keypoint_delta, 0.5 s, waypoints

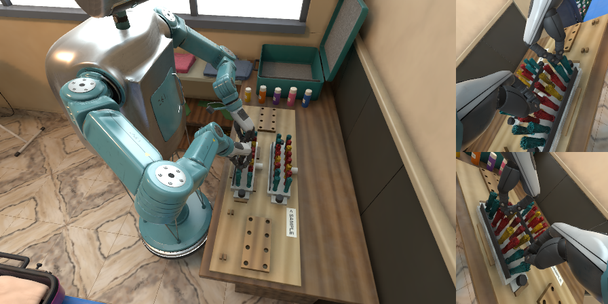R 36 685 555, 0 100 0, 94 0 35, 0, tips 14 43 123, 22 50 125, 4 49 125. L 57 685 681, 0 100 0, -77 0 63, 0, tips 14 -42 124, 21 -50 125, 4 -49 124. Base. Camera 1628, -1 74 67, 100 1 0

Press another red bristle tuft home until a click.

R502522516500500500500500500t502508498i499494498m500498499 L502522514500500500500500500t502492497i499507497m500502499 B500501500
